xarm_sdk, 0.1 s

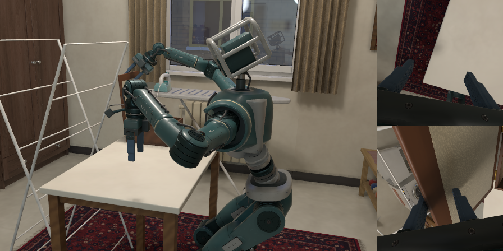R 644 -341 318, 68 19 -71, -72 -1 -69, 44. L 311 372 164, -1 0 -100, 12 -99 0, 90. Base. Camera -142 1445 550, 24 -94 -24, -97 -26 3
right.set_servo_cartesian([643.7, -341.4, 317.9, -135.7, 7.7, -82.1])
right.set_gripper_position(338)
left.set_servo_cartesian([310.8, 372.5, 164.1, -179.7, 0.3, 6.6])
left.set_gripper_position(693)
base.move(0.0, 0.0, 0.0)

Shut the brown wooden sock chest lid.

right.set_servo_cartesian([599.1, -342.9, 316.3, -134.1, 9.8, -79.3])
right.set_gripper_position(299)
left.set_servo_cartesian([310.6, 372.1, 164.4, -179.7, 0.2, 6.6])
base.move(-0.1, 0.0, 0.0)
